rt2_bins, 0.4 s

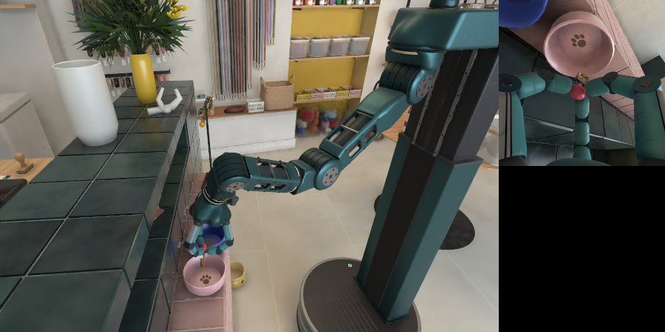R 675 147 108, 26 24 -94, -21 96 19, 18, tips 0 -22 136, 13 7 136, -13 7 136. Camera 686 635 642, -22 -83 -52, -97 26 0

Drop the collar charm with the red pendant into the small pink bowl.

0 130 137 120 115 138 134 250 128 128 128 128 128 128 128 128 128
